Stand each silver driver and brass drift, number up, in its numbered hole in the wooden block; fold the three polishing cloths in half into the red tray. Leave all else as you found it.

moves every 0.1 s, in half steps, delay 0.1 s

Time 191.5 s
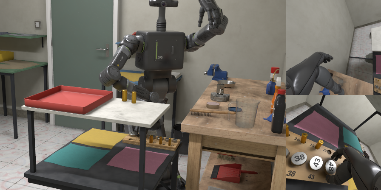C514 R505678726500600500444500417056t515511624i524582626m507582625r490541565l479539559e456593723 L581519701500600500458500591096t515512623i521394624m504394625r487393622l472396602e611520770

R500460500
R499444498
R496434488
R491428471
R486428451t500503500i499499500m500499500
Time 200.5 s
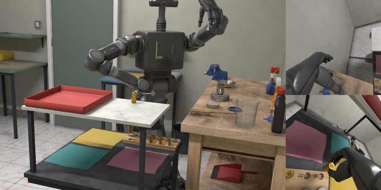C514 R487658711500600500436500423017t516529624i524563625m507560625r490542556l478542551e435573726 L581519701500600500458500591096t515512623i521394624m504394625r487393622l472396602e611520770

R504534521
R502522508
hold
hold
hold
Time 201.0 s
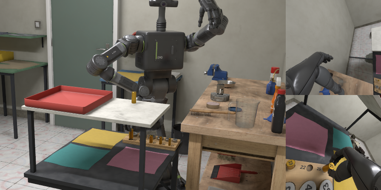C514 R487667715500600500435500424017t516529624i524562625m507560625r490542556l478542551e438579725 L581519701500600500458500591096t515512623i521394624m504394625r487393622l472396602e611520770

hold
R500498504
R500502504
R502504504498500501500
R502504504
hold
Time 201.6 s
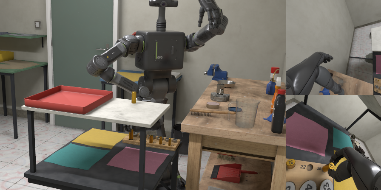C514 R487668716500600500435500424017t516529624i524563625m507560625r490542556l478542551e439579725 L581519701500600500458500591096t515512623i521394624m504394625r487393622l472396602e611520770

Rm499490495r500501500
hold
hold
R501498502
R500500500
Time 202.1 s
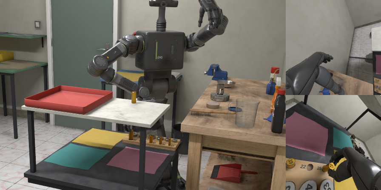C514 R487669716500600499435499424017t516529624i524562625m506560625r490543556l478542551e439580725 L581519701500600500458500591096t515512623i521394624m504394625r487393622l472396602e611520770

R500502500
R501502502
R502502504
R502502504
R501504502
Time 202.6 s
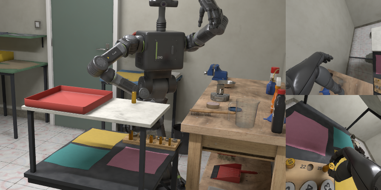C514 R487670716500600499435499424017t516529624i524562625m506560625r490543556l478542551e439580725 L581519701500600500458500591096t515512623i521394624m504394625r487393622l472396602e611520770

R501504502
R501502502
R501502502
hold
hold
